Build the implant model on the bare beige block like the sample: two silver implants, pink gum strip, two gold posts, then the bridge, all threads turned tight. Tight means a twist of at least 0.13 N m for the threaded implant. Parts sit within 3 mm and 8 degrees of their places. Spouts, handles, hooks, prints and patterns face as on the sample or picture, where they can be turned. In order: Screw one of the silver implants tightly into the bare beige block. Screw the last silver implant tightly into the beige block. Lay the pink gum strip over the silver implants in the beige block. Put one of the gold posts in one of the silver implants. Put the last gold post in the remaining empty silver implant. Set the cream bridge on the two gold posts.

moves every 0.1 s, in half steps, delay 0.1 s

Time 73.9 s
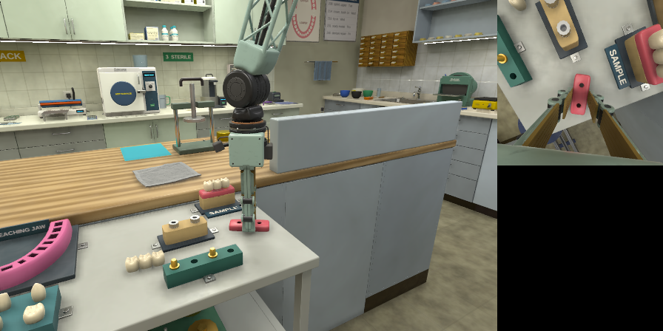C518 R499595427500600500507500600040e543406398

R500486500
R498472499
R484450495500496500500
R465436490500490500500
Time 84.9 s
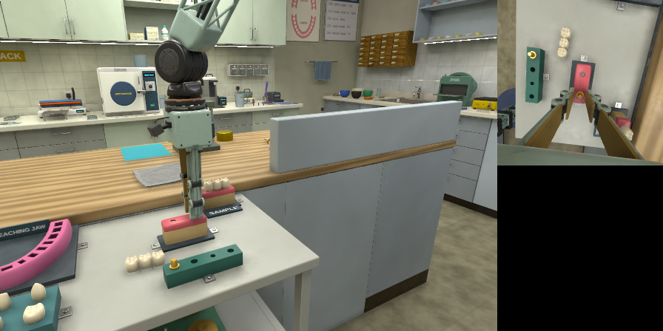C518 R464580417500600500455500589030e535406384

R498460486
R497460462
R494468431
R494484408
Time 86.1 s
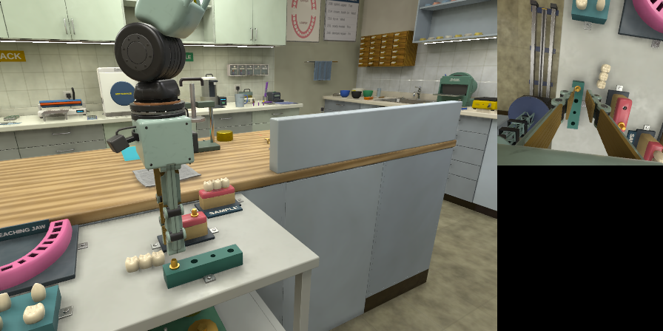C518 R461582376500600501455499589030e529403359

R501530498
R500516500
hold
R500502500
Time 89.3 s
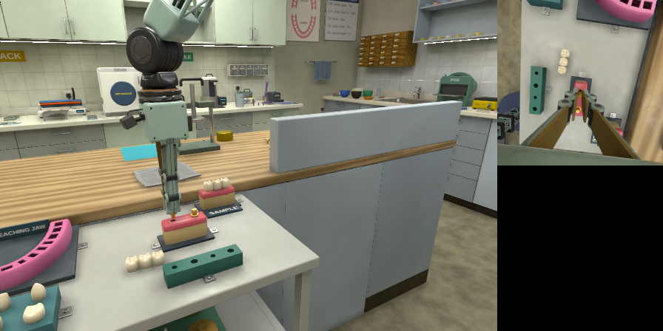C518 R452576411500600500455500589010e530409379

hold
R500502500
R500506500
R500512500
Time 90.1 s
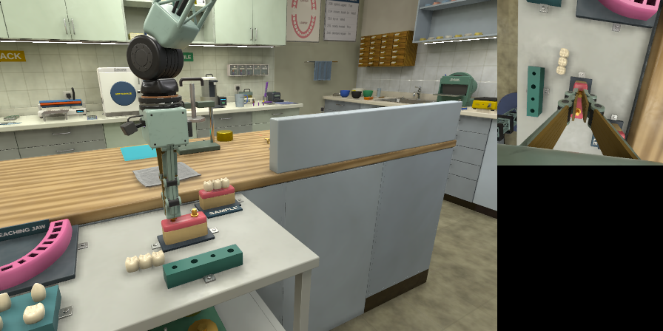C518 R452580412500600500455500589010e528411380

R501514498
hold
hold
R500506500
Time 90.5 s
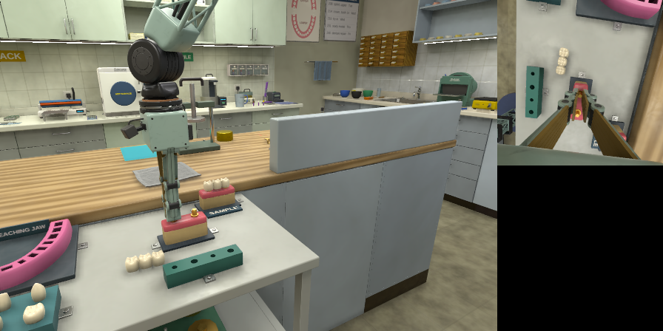C518 R452581411500600500455500589010e528411380

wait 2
R500512500
R500518500
R500522500
R500524500
hold
R500522500
R500514500
R500506500
R500504500
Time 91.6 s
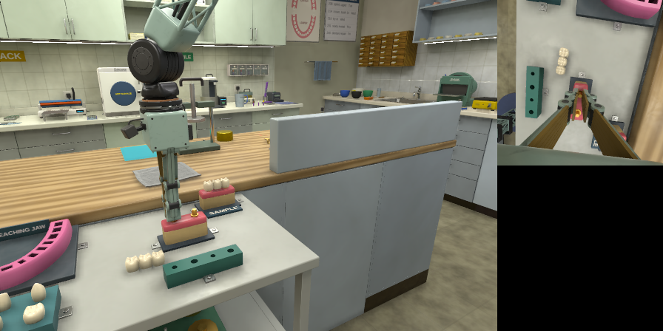C518 R452581411500600500455500589010e528411380

hold
hold
R500504500500500500536
hold
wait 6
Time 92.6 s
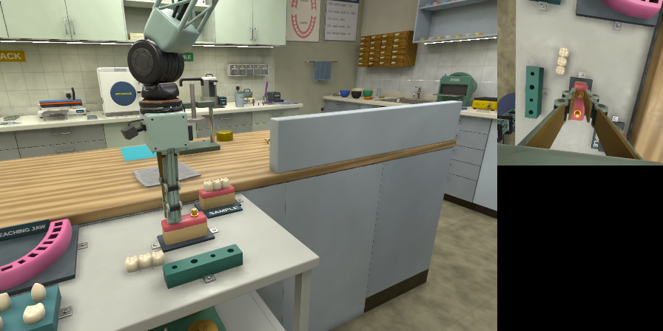C518 R452581411500600500455500589036e528412380

hold
hold
R500492500
R500480500
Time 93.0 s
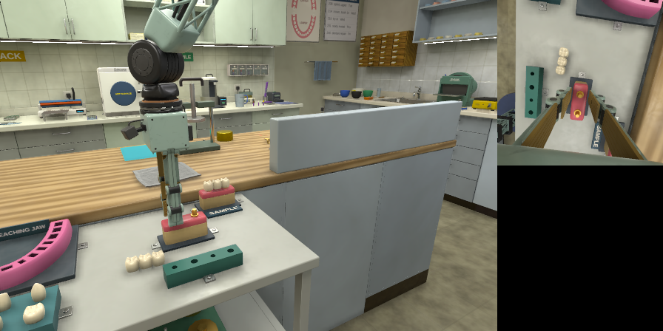C518 R452581411500600500455500589046e528411380

R498468493
R492460481
R481468459500502500500
R470486432500504500500
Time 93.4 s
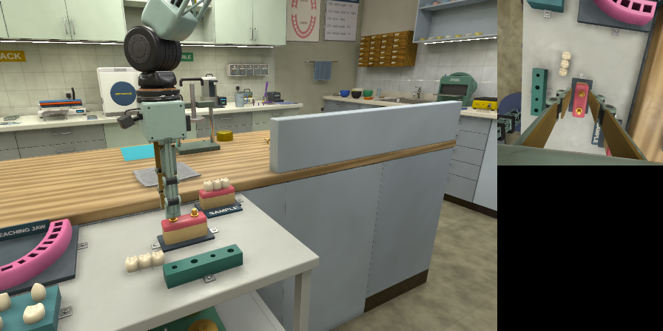C518 R450573407500600500456500590046e530407376

R462514416498506499500
R462534416498508499500
R470546435500510500500
R481550457500510500500
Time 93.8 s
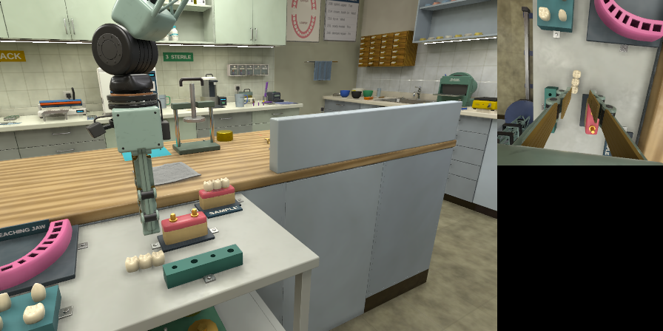C518 R443579391501600501461500592046e523411367

R490544477499506502500
R495532491497504503500
R501516496
hold
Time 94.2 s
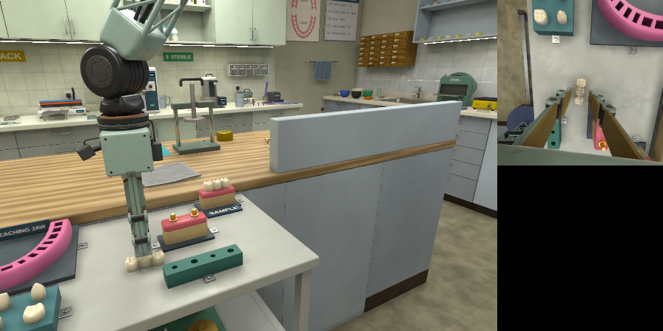C518 R442586387500600500464500593046e520415366

hold
R500500500500500500500
hold
hold
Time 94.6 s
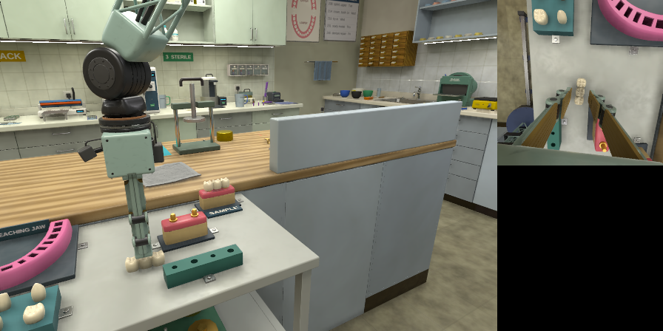C518 R442586387500600500464500593046e520415366

R500508500
R500518500500498500500
R500528500
R502530501
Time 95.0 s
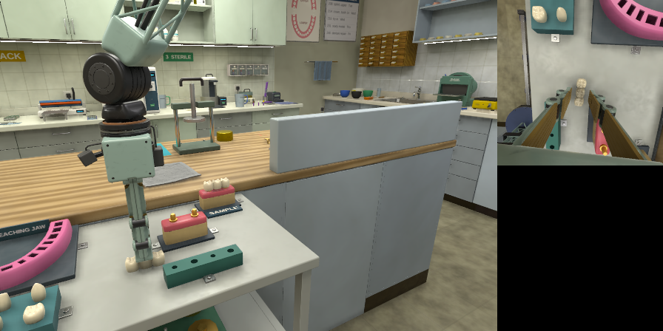C518 R442589387500600500463500593046e518417367

R500530500
R500526500
R500514500
hold
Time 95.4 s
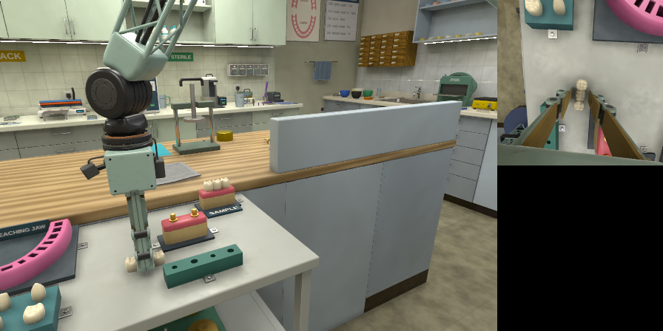C518 R442595387500600500463500593046e516421368

hold
R500500500
R500500500500500500468
hold
hold
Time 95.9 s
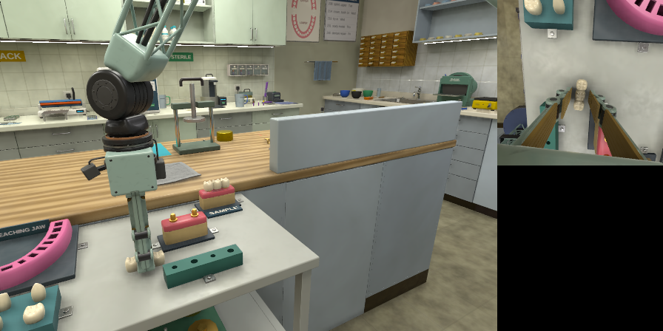C518 R442595388500600500463500593041e516420368

hold
hold
hold
hold
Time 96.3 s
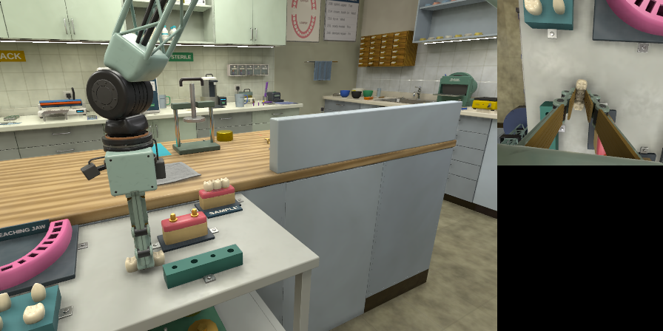C518 R442595388500600500463500593024e516420368

hold
hold
R500490500
R500476500
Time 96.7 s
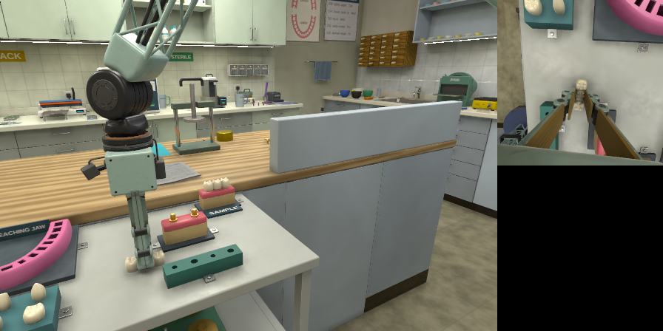C518 R442594388500600500463500593023e516420367

R503454505
R509436515500498500500
R521426532498496499500
R530428549498496499500
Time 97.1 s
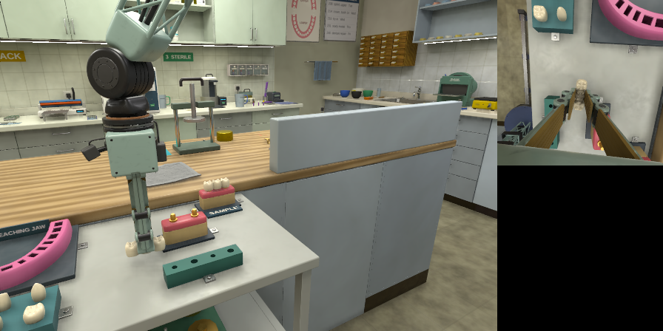C518 R444582391499600500462499593023e523412368

R538442564498494499500
R545456572500492497500
R545470572501492498500
R540484568501492498500
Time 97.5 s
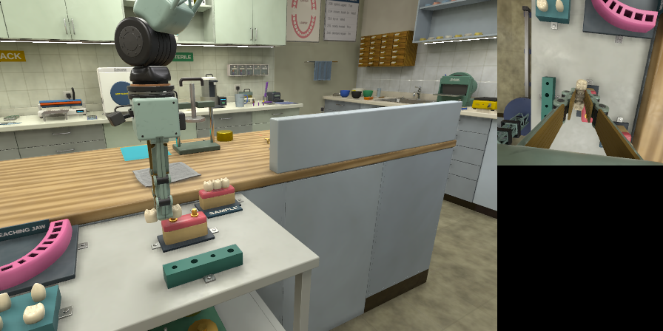C518 R453571405499600499457500590023e533405376

R535498556
R526510541503498497500
R514518524
R504516508
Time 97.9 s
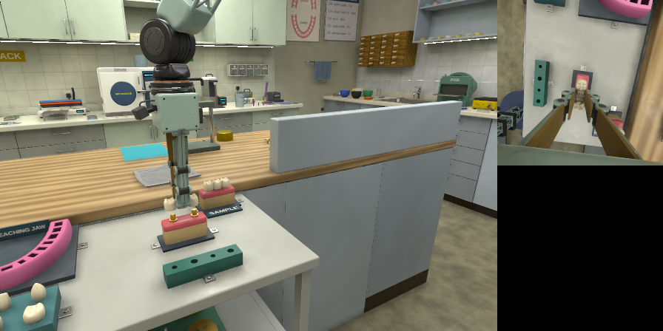C518 R458573415500600499455501589023e535405381

hold
R500502497
hold
hold
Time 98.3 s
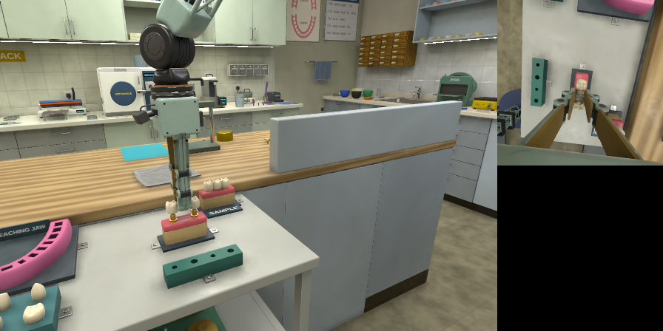C518 R458574415500600500455500589023e534405381

R502502501500498500500
R502508501500496500500
R500514500
R500516500
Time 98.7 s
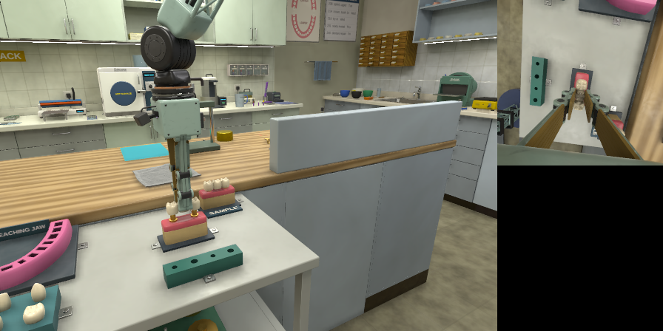C518 R458575415500600500453500589023e533406381

R500516500
R500516500
R500516500
R500514500
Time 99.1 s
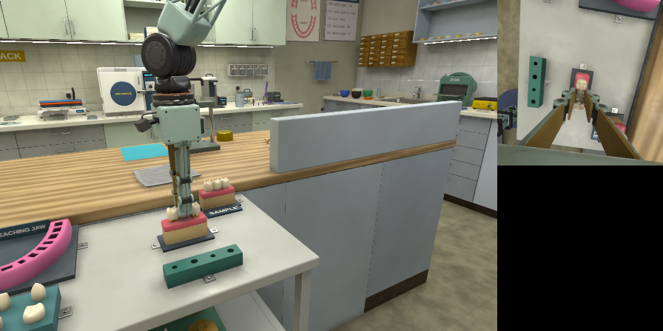C518 R458579415500600500454500589023e532408382

hold
hold
R500514500
R500522500
R500528500
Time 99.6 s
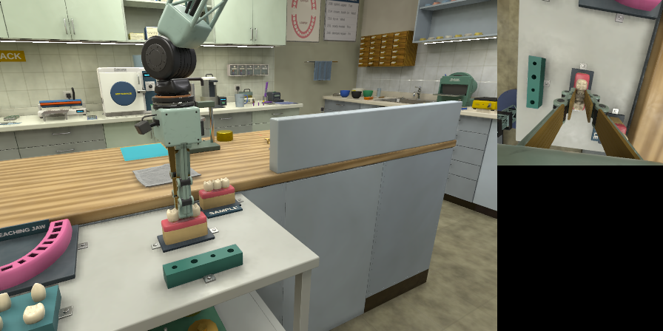C518 R458579415500600500454500589023e532408382

R500530500
hold
R500528500
R500516500
R500506500
R501502498
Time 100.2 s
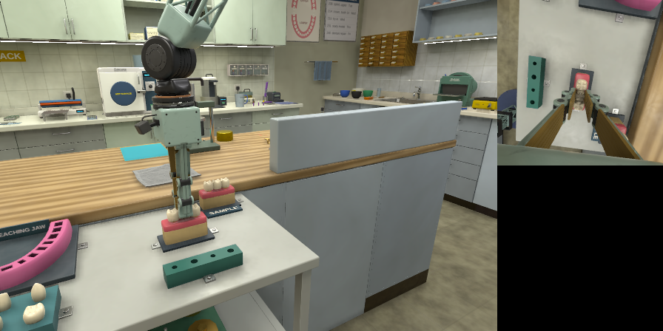C518 R458579415500600500454500589023e532408382

hold
hold
R500502500500500500526
hold
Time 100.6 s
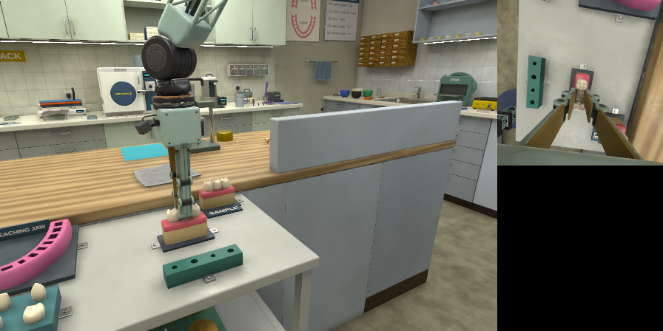C518 R458579415500600500453500589023e532408382

hold
R500502500
hold
hold
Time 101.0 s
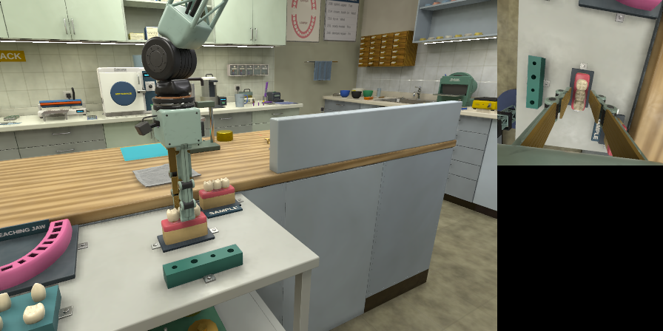C518 R459580415500600500453500589049e532408382

R500494500
R500484500
R500470500
R500456500
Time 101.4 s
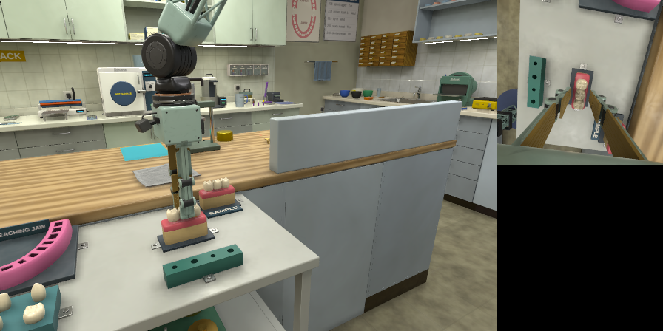C518 R458576415500600501453499589050e533406381

R508444496
R523432490
R539432483498500499500
R547438479
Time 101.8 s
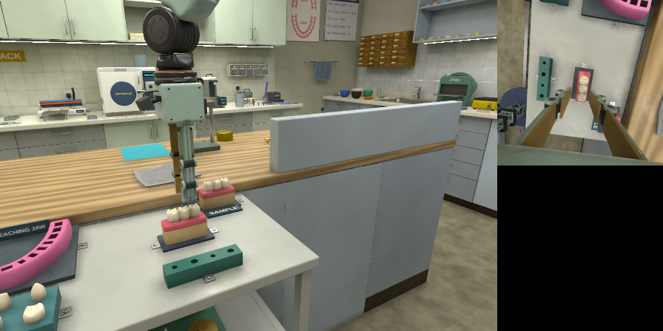C518 R463563413499600501453499589050e542397378

R549450478
R541458481
R527470488
R515480494
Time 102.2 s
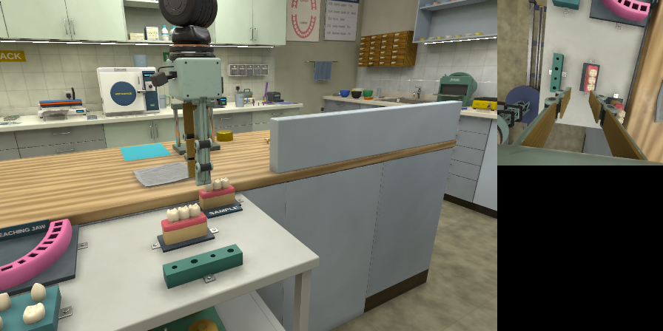C518 R471553409499600501454499589050e552389373

R505488497
hold
hold
hold
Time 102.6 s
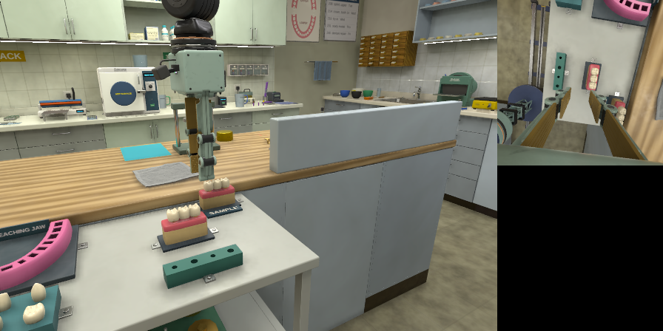C518 R472552408500600500453500589050e552388373

hold
hold
hold
hold
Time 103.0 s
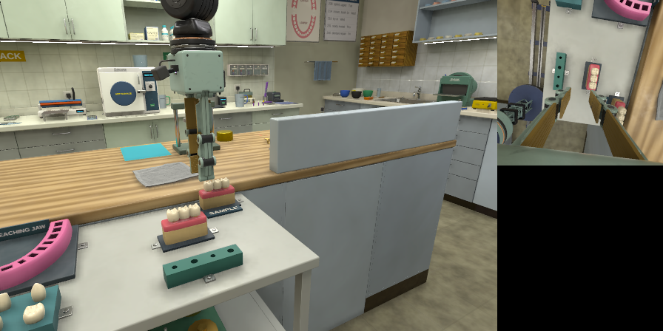C518 R472552408500600500453500589050e552388373

hold
hold
hold
hold
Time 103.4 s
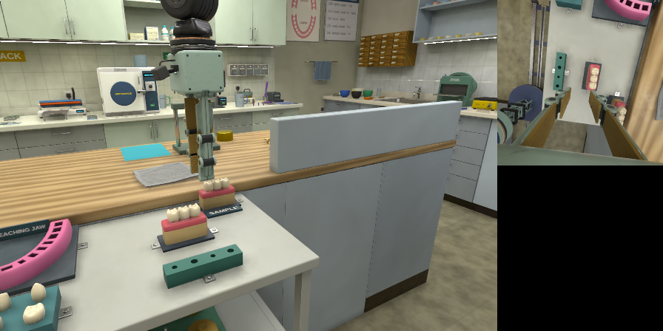C518 R472552408500600500453500589050e552388373

done
